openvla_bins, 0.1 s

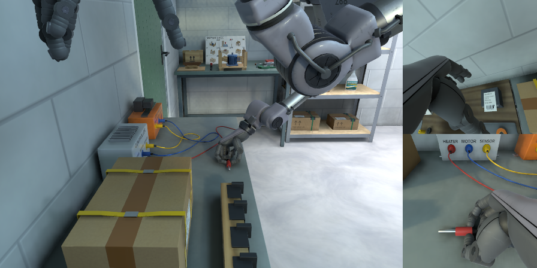R 95 111 994, -6 98 -17, -93 1 36, 3, tips 15 33 108, 22 57 109, 5 44 74, -11 40 66, -27 37 58. L -81 -96 287, 2 92 40, 93 -17 34, 96, tips 15 12 123, 26 -105 124, 5 -106 125, -16 -106 122, -40 -102 103. Base. Camera 498, -2 -92 -40

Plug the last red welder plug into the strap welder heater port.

128 127 128 128 128 128 0 128 131 126 128 126 126 128 128 128 128 128 128 128 128 127 128 128 128 128 128 128 255 128 128 128 128 128 128 128 128 128 128 128 128 128 128 128 128 128 128
